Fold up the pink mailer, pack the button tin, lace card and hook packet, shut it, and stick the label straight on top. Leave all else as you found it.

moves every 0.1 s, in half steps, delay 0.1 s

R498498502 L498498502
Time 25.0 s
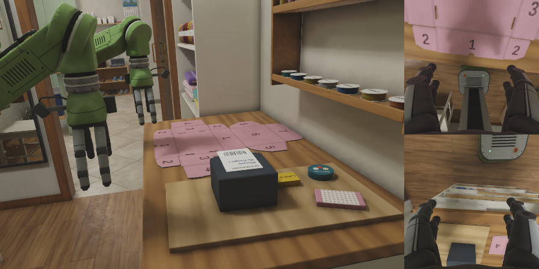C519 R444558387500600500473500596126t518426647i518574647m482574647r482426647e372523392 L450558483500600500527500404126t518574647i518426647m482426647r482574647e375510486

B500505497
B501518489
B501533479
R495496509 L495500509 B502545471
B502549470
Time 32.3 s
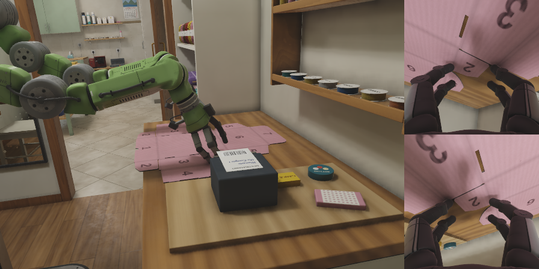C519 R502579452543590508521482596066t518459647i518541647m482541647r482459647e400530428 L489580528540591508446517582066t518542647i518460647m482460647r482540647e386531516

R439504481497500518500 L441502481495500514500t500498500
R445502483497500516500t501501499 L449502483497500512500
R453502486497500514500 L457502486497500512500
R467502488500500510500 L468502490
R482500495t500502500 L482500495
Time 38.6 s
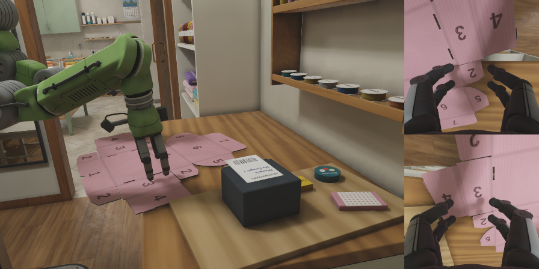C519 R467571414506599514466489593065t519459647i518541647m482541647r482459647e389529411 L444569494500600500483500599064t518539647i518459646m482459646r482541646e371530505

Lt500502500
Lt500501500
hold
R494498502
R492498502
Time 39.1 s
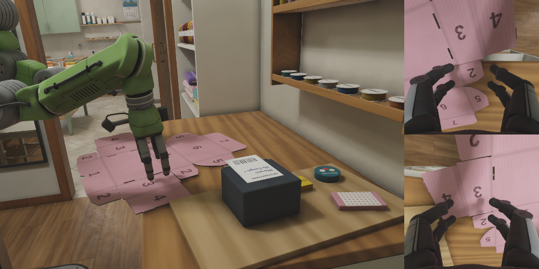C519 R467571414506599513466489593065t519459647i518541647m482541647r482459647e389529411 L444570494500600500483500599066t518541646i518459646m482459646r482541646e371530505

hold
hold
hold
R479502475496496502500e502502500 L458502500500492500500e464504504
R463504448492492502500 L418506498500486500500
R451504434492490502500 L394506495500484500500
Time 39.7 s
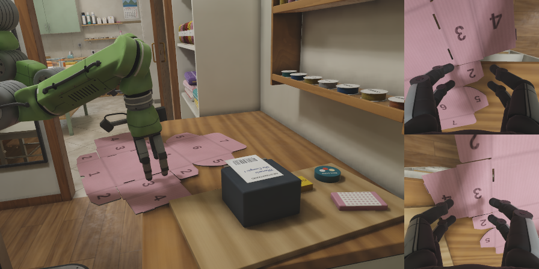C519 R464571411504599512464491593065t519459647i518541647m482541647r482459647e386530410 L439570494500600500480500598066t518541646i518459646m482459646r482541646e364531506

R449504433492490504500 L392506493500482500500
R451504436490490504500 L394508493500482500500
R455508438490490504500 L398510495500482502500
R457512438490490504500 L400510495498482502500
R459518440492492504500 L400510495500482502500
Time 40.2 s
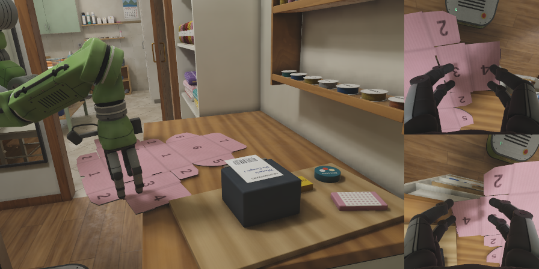C519 R453573395502600505457496590065t519459647i518541647m482541647r482459647e379530407 L415571492501600500466500594066t518541646i518459646m482459646r482541646e344536508

R468530458494494502500 L398514495500484502500
R481540477496496502500e484506499 L402520495500484502500
R492546494 L430536497500488502500
R500546504498500500500 L464552496500492502500
R503536512 L492558498
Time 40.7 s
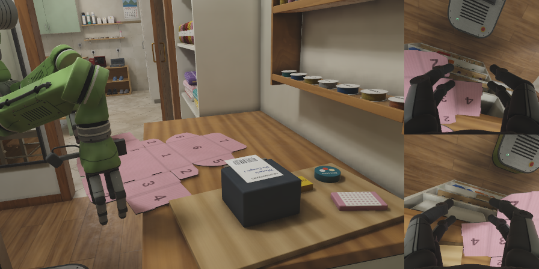C519 R446581385500600501452499588065t519459647i518541647m482541647r482459647e374532406 L392576491501600500454501589066t518541646i518459646m482459646r482541646e323541513

R505524516 L504554498
R505510518 L514534499
R501502520 L518512501
R497496520500502500500 L517500513500504500500
R493498522500506500500 L517500525500506500500
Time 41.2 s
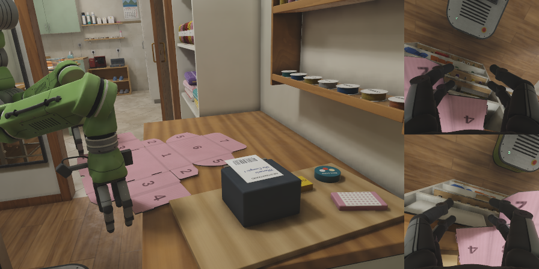C519 R448587389500600500453500588065t519459647i518541647m482540647r482459647e373535407 L394587491500600500452500588066t518541646i518459646m482459646r482541646e324547513

R493498526500508500500 L520500539500508500500
R490500532500510500500m500502500 L524500549500510500500
R488498539500512500500 L529498560500512500500
R486498543500512500500 L533498566500512498500
R484498547500514500500m500502500 L537500568500512498500
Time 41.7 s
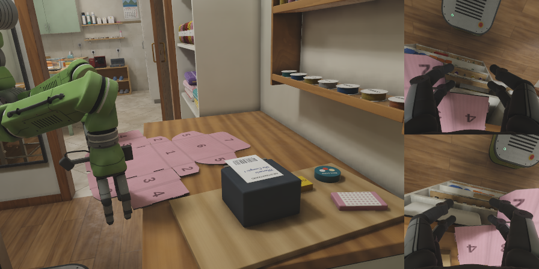C519 R446587397500600500460500592065t519459647i518541647m482540647r482459647e370536410 L401587502499600499460500592066t518541646i518459646m482459646r482541646e328547511

R483500551500514500500 L541498570502514498500
R485500553500514500500 L540498572502516500500
R485500553500514500500 L540498572502516500500
R485498551502516500500 L541500568500514498500
R486498549502514500500 L539500562502512498500
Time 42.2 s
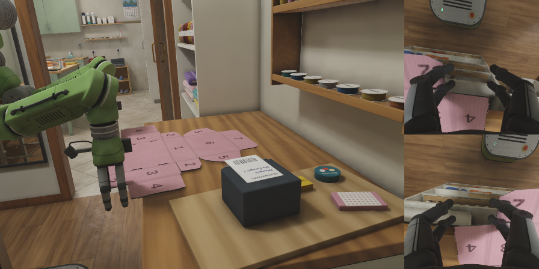C519 R442587411500600499473501596065t519459647i518541647m482541647r482459647e366538414 L411587521500600499473501596066t518541646i518459646m482459646r482541646e339545513

R488498545500512500500 L533498556502512500500
R488500541500510500500 L530498550502512500500
R490500534502508500500 L524498541500508498500
R493500524502506500500 L519498529500506498500
R495500514500504500500 L509498514
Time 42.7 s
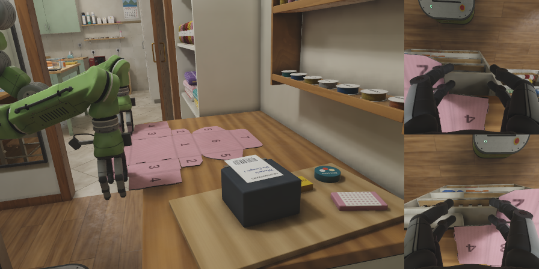C519 R440587421500600500482500598065t519459647i518541647m482541647r482459647e364539415 L420587534500600499482501598066t518541646i518459646m482459646r482541646e348543516

hold
hold
R498498498
hold
hold
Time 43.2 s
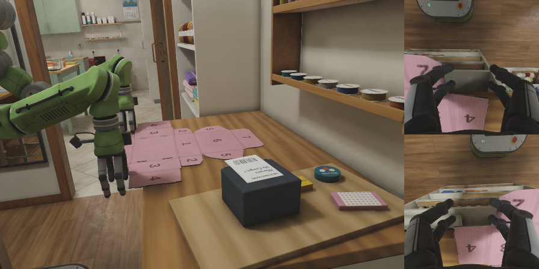C519 R439587422500600500483500599065t519459647i518541647m482541647r482459647e364539416 L421587535500600499483501599066t518541646i518459646m482459646r482541646e348543516

L500500500
R500498498 L500500498
hold
hold
R498500500
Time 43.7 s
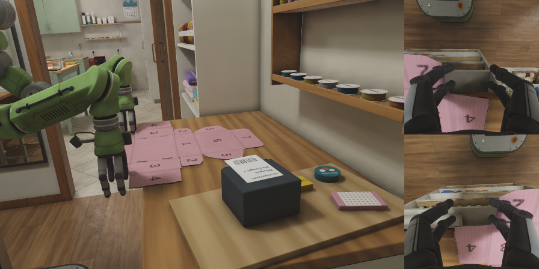C519 R439587422500600500483500599065t519459647i518541647m482541647r482459647e364539415 L421587535500600499483501599065t518541646i518459646m482459646r482541646e348543516

Lm500499501
R492498496 L492496506
R481494485 L479494513
R479478481m500500499 L475476513
R485452489m500499500 L482444505m500501499
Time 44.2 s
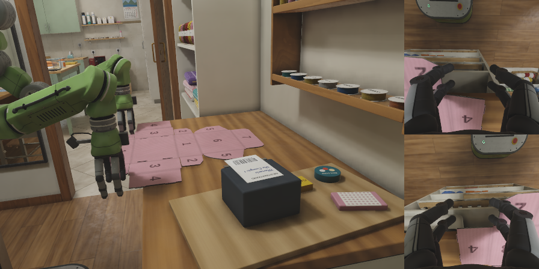C519 R437586420500600500483500599065t519459647i518541647m482542647r482459647e363539415 L419586537500600499483501599066t518541646i518459646m482458647r482541646e347543516

R500436500502500500500 L501430486
R516436509504502498500 L520440459
R537450520506502496500 L539464436
R559472529508500496500 L550484420
R570488536512500495500 L552496412
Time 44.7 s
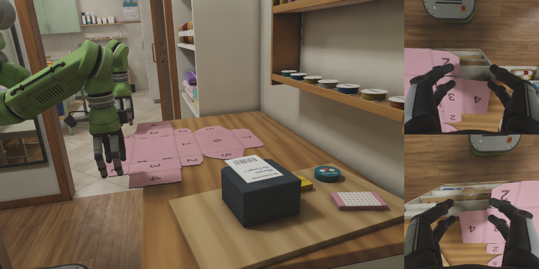C519 R443572423502600504484496599065t519459647i518541647m482541647r482459647e369533415 L424573525500600500483500599066t518541646i518459646m482459646r482541646e353537515

R574492538514502493500 L552500410
R572492540512502493500 L552502410
R572492540512500493500 L552500410
R574492540514500491500 L552500410
R574494538514502491500 L552502412
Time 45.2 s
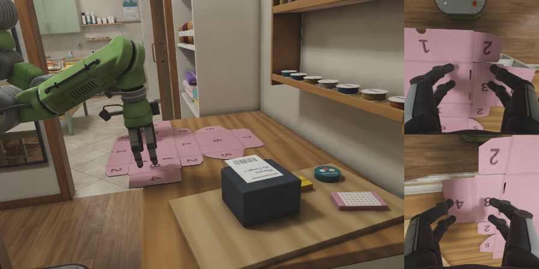C519 R461570433506599514484487598065t519459647i518541647m482541647r482459647e382532417 L437574504500600500483500599066t518541646i518459646m482459646r482541646e363536510

R572494538512502491500 L544514428
R572492540512502491500 L528534453
R572492540514502493500 L511546479
R572492540514502491500 L498544494
R562500537512502491500 L494536502
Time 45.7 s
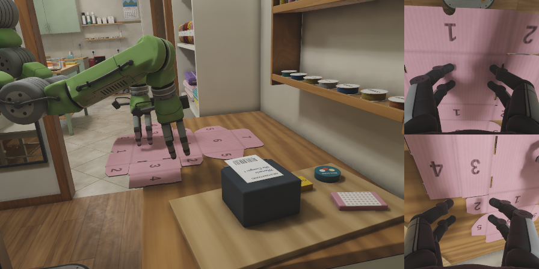C519 R483569444513596526485476596065t519459647i518541647m482541647r482459647e400527420 L445582491500600500483500599066t518541646i518459646m482459646r482541646e372539504

R545514530 L494530502
R525528521504500496500 L492532504r500500501
R511538515 L494532504i500499501
R506534508 L494532504500502504500m500499501
R504518504 Lm500498501
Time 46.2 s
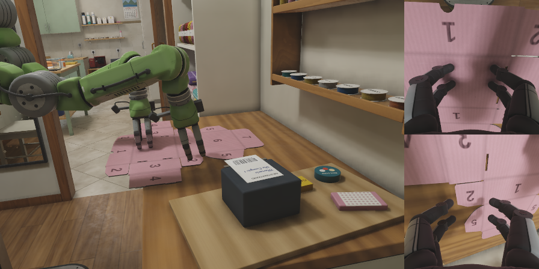C519 R489575449515594530484473595065t519459647i518541647m482541647r482459647e404526421 L445583490501600500483500599066t519542646i518460645m482460646r482542646e372539504

Lt500499501i500498502r500499502
Lr500498502
hold
Lm500497501
Li500497502
R504502502 Le482482505
R506502502 Lm500496501r500498502e482482505
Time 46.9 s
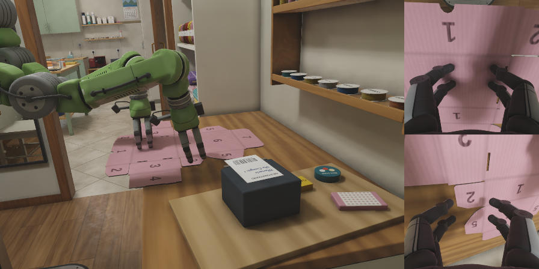C519 R489575449516594530484473595065t519459647i518541647m482541647r482459647e404527421 L446583490501600500483500599065t519541647i518460646m482460646r482542646e372539504

hold
Li500496502r500498502e482482505
Lm500496501
L492534504500500502500t499499500m500495501
L492534504500500498500
R502504500 L492534504502500492500i500496502
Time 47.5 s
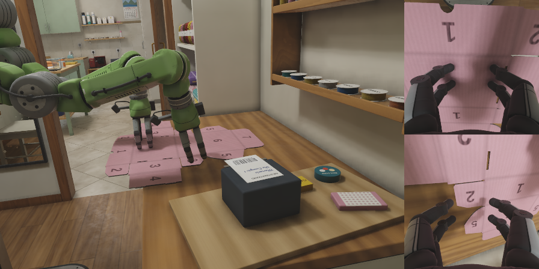C519 R490575449516594530484473595065t519459647i518541647m482541647r482459647e405526421 L445583490502600500483501599065t519541647i518460646m482460647r482541647e372539504

L492534504502500490500i500495502r500498501
R502506500 L492534504503500488500
L492534504505500486500m500501499
R504504500 L494534504505500486500t500499500m500502499
R504504500 L494534504503500486500m500503499
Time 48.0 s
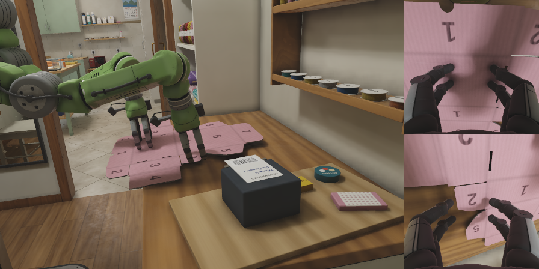C519 R490576449516594530484473595065t519459647i518541647m482541647r482459647e405526421 L445582490512599502483500599065t518541647i518460646m482456647r482541647e366543504

L496534504503500488500i500494502
R502510506504500500500 L498534504502500492500
R501514512508502500500 Lr500497500
R501510514 L500534506502500500500
R503498514502500502500 Li500493502
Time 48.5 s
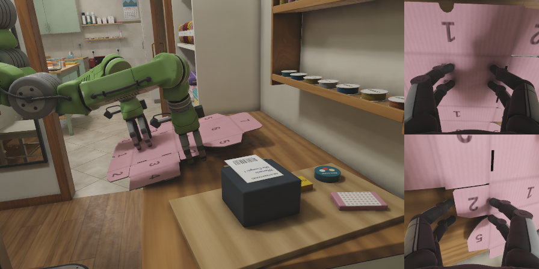C519 R490578450516593532484470594065t519459647i518541647m482541647r482459647e404527421 L445582490522598503484501599065t518541646i518460646m482458647r482541647e360546504

R501490514
R501484512 L500534504
R502480510
R504474508 Lr500497501
R501472518498500500500 L500534506500500506500
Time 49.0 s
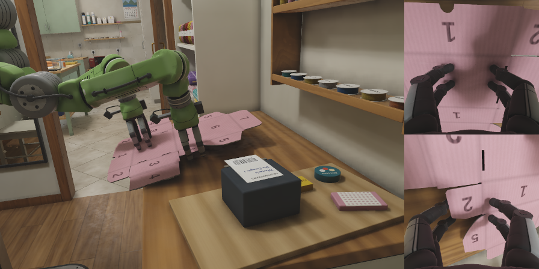C519 R489574453516593533485469594068t519457647i518541647m482541647r482459647e404526422 L445582490522597503484501599065t518541646i518460646m482458647r482541646e360546504

R498470534494500498500t500503499 L502534506499500512500i500492502
R496476548492500500500t500504499 L502534504499500516500r500497502
R495486556494500500500 L500534504499500518500t500500501
R495492556496500500500 L500536504499500518500
R493500556496500500500 L498536504499500516500
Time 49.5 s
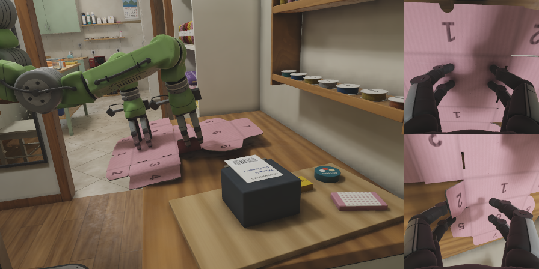C519 R488567463517594529484474595066t519459646i518541647m482541647r482459647e404524428 L445583490512599501483501599065t518540647i518459647m482458647r482541647e367542504

R493504556496500500500 L498536504497500516500t501500500
R493510554496500500500 L496536504497500516500r500497501
R495518552496500500500 L496534504499500512500i500491501
R496528548496500500500t500502501 L494534504
R496532540496500500500
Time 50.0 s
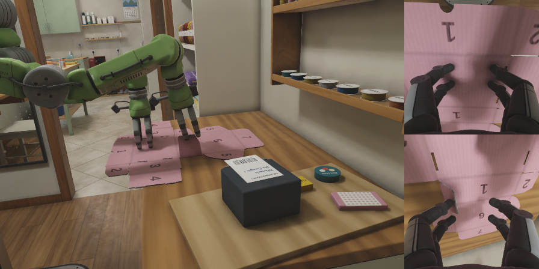C519 R486569475517595525484477596065t519459646i518541647m482541647r482459647e404523434 L446583490501600500483501599065t519541647i518460646m482458647r482541646e372539504

R497534530496500500500 Lt500501500
R497532520
R499526516498500500500 Lt499501500m500501500
R502518508 Li500491502
R502506502t499500500
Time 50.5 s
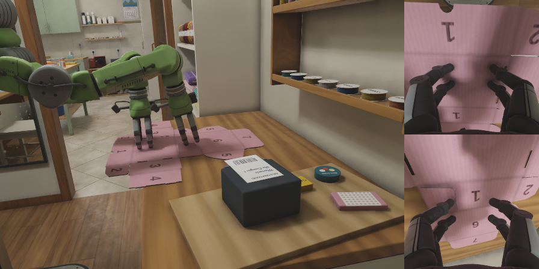C519 R484577483517596522484481597064t519460647i518541647m482541647r482459647e404523439 L446583491501600500483500599065t519540647i518459646m482458646r482541646e372539504

R503482486 Lt500501500
R506456466t500499499
R505440444 Lt500502500
R497438430500500500500 Lr500498502
R480446421498500498500t500499500 L498514504
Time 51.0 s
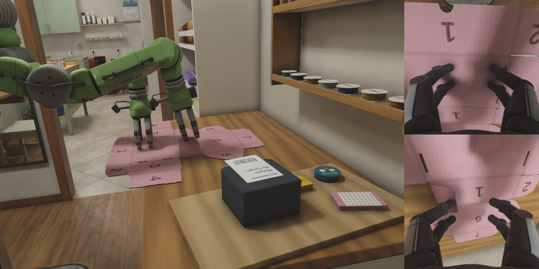C519 R485568475518596522484480597065t518460646i518541647m482541647r482459647e403523434 L446583491501600500483501599066t518541646i518459646m482459647r482541646e372539504

R460454420498500496500 L506492506
R433472433496502492500 L526480507t500499500
R409486445497502488500 L548474510i500498500r500501500
R392498457495502486500 L559480513i500506499r500502499
R388504460495502486500 L565490513t500501500i500506499m500498500r500504499
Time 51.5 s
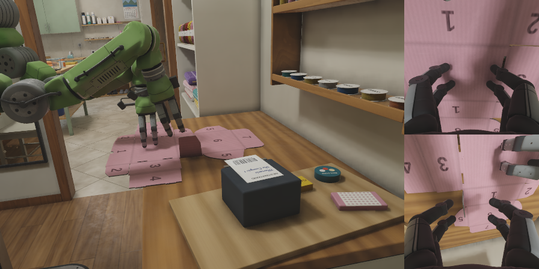C519 R470559457526594521484483597065t518459646i518541647m482541647r482459647e383535425 L453580492500600500484500599074t518541647i518452648m482459647r482539648e380534504

R392508463495502486500 L552506511r500503499
R394510463495502486500 L532522508t500502500i500501499m500497500r500503499
R394514465495502484500 L512532505t500503500i500499499r500503499
R391522471495502482500 L500534502t500502500r500502500
R393536487495502478500 L494534502t500503500i500497500m500497500r500503500
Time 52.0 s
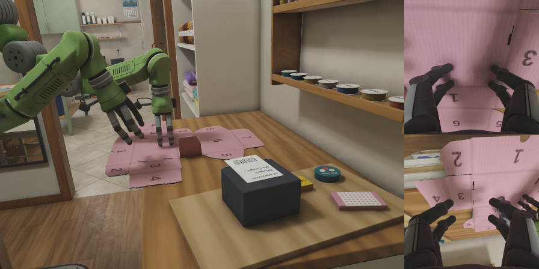C519 R443561448540590516484490598065t518459646i518541647m482541647r482459647e351545416 L463583494500600500483500599071t518544647i518457646m482457646r482544646e387530504

R400550501495502476500 L490544503i500496501m500496501r500503501
R415566520497502474500 L492548504i500495501m500495500
R430576533499500474500 Lt500503501m500494501r500504501
R438582543499500472500 Li500494502
R444582545499500472500 Li500493502m500493501
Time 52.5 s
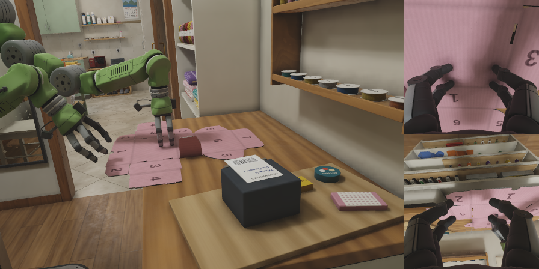C519 R421574450559580513484496599065t518459646i518541647m482541647r482459647e326547400 L463583494502600500483500599072t518545646i518457645m482457646r482545646e387530504

R452582548501500472500 Lt500503501i500492502m500492501r500504501
R466582546503500476500 Li500491502m500491501
R500570538503500484500 Lt500503501i500490502m500490501r500505502
R533552524500500494500
R538528510500500500500 L490550505t500504500i500489501m500490500
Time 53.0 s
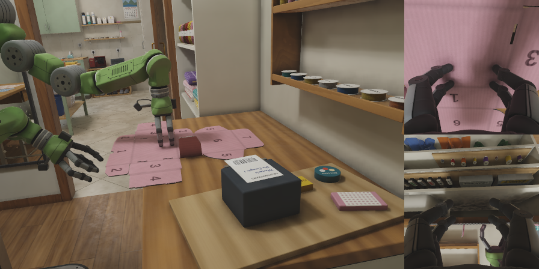C519 R411593460575564513484500599065t518459646i518541647m482541647r482459647e332547384 L463583494502600500483500599072t518545647i518458646m482457647r482545646e387530504

L490550505500500504500i500488502m500490500r500506501
R508504500 Li500487502
Lt500504500i500487502r500507501
R508502502 Li500485501m500501499
R520492505 Lt500502500m500506499
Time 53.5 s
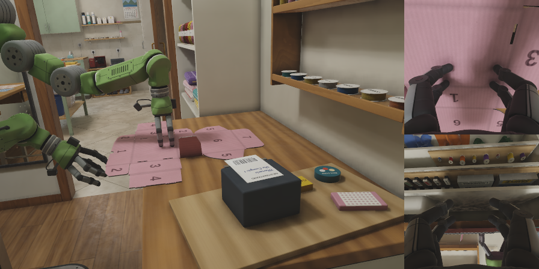C519 R415597461576564513484500599066t518459646i518541647m482541647r482459647e331549387 L463583494502600499484501599074t518547647i518458646m482446647r482545646e387530504

R536482510 Li500483501m500507500r500507501
R538466510
R528452507 Li500482501
R524444505498498504500 Lt500501501i500481501r500508502
R530440507498498508500 Li500481501r500509502
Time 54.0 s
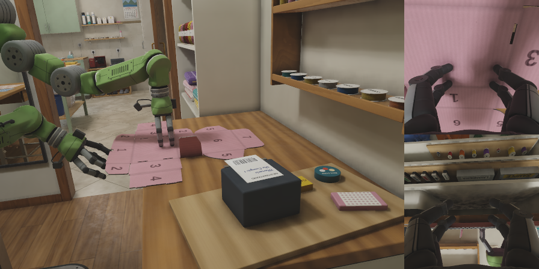C519 R420588462575565512484500599066t518459646i518541647m482541647r482459647e331549392 L463583494502600499483501599074t519547646i518457646m482453647r482545646e387530504

R540438508497500516500 Li500480501
R548442510495500528500 L490550504t500502500i500480500r500510501
R557450513492500536500 Li500479500
R565460513492498538500 Li500478500r500511501
R573476516494500538500
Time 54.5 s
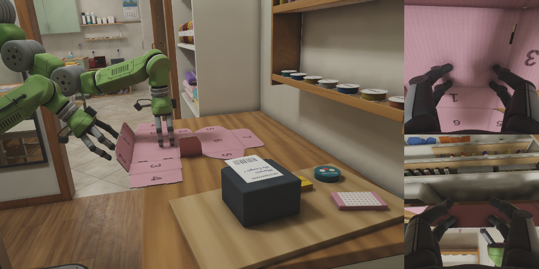C519 R428576464563577510484500599066t518459646i518541647m482541647r482459647e338551406 L463583494502600500483501599074t519547647i518457646m482454647r482544647e387530504

R579492516494500538500m500501500 Lt500501500i500477499r500512501
R573510514494500534500 Lr500513501
R566522511495500528500 Li500476499
R552530509497500524500 Li500476499r500514501
R540530506497500522500 Li500475499
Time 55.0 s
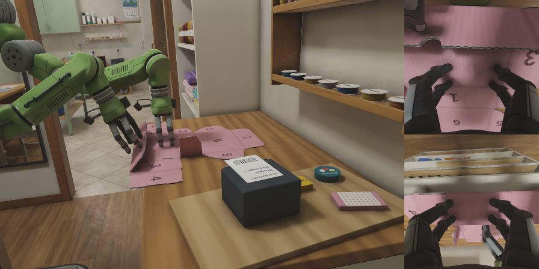C519 R444576467535593506483500599066t518459646i518541647m482540646r482458646e365546426 L463583494502600500483501599077t519547647i518454647m482454647r482544647e387530504

R530528503497500516500m500502501 Lr500515501
Li500483498r500511501
R496512498498502494500m500503502r500503501 Lt500494500i500511501m500508500r500495500
R470496495501504482500 Lt500486499i500531501m500518499r500481498
R445490487503506476500m500502502 Lt500476498i500546499m500530496r500467495
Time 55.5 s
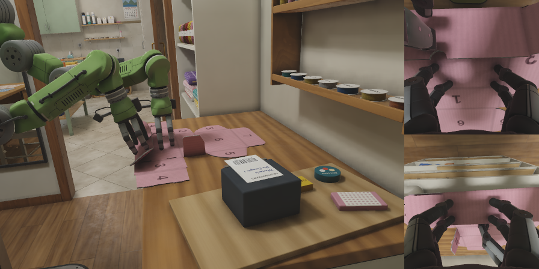C519 R447576467531595506482499598066t518459646i518541647m482541645r482458646e367545426 L463583493503600501484499599100t519549647i518433646m482455646r482547647e387530503

R433490477503506476500r500500499 Lt500471496i500549496m500537493r500461492
R432506455501512480500m500500501r500499500 Lt500475497i500542497m500522496r500478496
R439520433501518486500t500498500i500502500m500501501r500497500 Lt500485499i500530498m500498502r500503502
R452526423500522490500i500503500m500501500r500497500 Lt500499501i500512500m500483505r500517505
R468526422498524492500m500500499 Lt500504502i500498502m500480504r500520504
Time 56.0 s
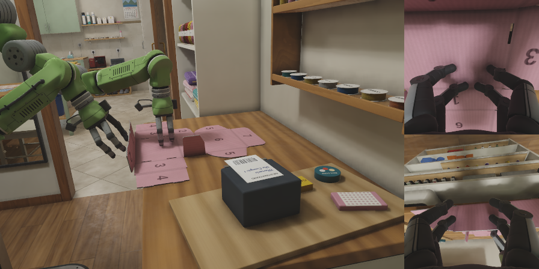C519 R430576455550586504492499600067t518458646i518541647m482544648r482458647e339550409 L463583494500600500483500599049t519534644i518469644m482483643r482518643e388530504

R486524427498524496500t500494500i500506500m500504499r500494500 Lt500506502i500493503m500482503r500517503
R499522432498524498500t500498500i500502500m500501499r500498500 Lt500507502i500491503m500483503r500516503
R509522434500526500500t500494500i500506500m500506500r500494500 Lt500507502i500489503m500484502r500514502
R511520434500526502500t500499500i500502500m500502500r500498500 Lt500508502i500487503m500485502r500514502
R511520434498526502500t500493500i500507500m500507500r500493500 Lt500509502m500485502r500514502
